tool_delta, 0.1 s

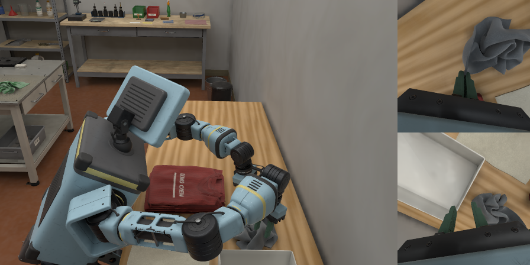R 233 846 833, -10 99 -8, -65 0 76, 35. L 225 922 1111, 19 98 1, -62 13 -77, 2. Base. Camera 1041, 1 49 87, 100 -2 0

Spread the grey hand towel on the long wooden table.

R488501501499501509500 L493485498499499514498 B500500500
